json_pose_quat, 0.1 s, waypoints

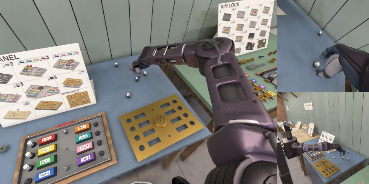R 646 -224 65, -1 1 -100, 100 3 -1, 33, tips 12 16 104, 20 62 105, 5 62 105, -8 34 55, -18 33 50. Base. Camera 124 -31 560, 61 -24 -76, -36 -93 0
{"arm": {"position": [0.646, -0.224, 0.065], "rotation": [0.005, -0.697, -0.717, 0.000], "gripper": 0.033, "thumb": [0.012, 0.016, 0.104], "index": [0.020, 0.062, 0.105], "middle": [0.005, 0.062, 0.105], "ring": [-0.008, 0.034, 0.055], "little": [-0.018, 0.033, 0.050]}, "base": [0.000, 0.000, 0.000]}

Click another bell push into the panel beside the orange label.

{"arm": {"position": [0.667, -0.231, 0.051], "rotation": [0.001, -0.706, -0.709, 0.000], "gripper": 0.032, "thumb": [0.012, 0.017, 0.104]}}
